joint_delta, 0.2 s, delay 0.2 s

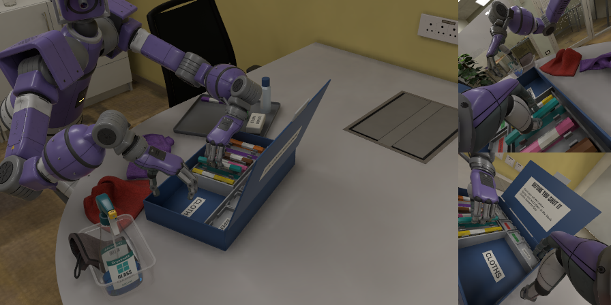R joints 52 56 3 113 62 -81 4, 523 -346 133, 8 2 -100, 96 26 8, 72, tips 15 3 124, 21 90 126, 4 91 125, -13 91 121. L joints 98 0 -52 53 88 -84 -65, 547 -114 66, -8 -12 -99, 28 95 -14, 12, tips 15 -33 124, 21 -61 125, 4 -59 125, -13 -56 121. Torso joints 317. Base. Camera 966 -1146 847, -28 78 -56, 95 32 -4

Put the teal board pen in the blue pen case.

R500500500500500500500499t500500500i500500500m500500500r500500500 L494498499492497505491488t499487496i500508497m500502499r500503499 B500500500
